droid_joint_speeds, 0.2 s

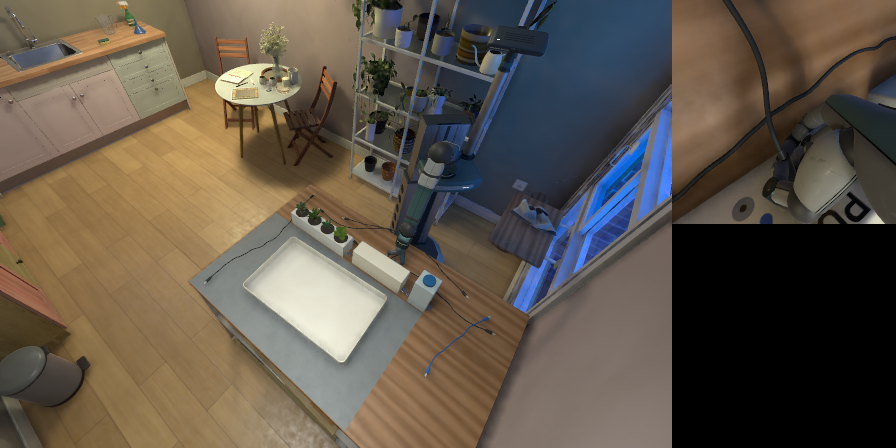R joints 36 50 107 -2 -103, 480 -353 852, 3 -75 -67, 53 57 -62, 1, tips 19 35 105, 19 56 108, 7 45 63. Torso joints 708. Base. Camera 1271 -690 2159, -63 6 -77, 8 100 2

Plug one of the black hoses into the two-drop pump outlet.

[-0.01, -0.05, 0.14, -0.09, 0.01, 1.00, 0.000, 0.000, 0.000, 0.000, 0.000, 0.000, 0.000, 0.000, 0.000, 0.000, 0.000, 0.000, 0.00]
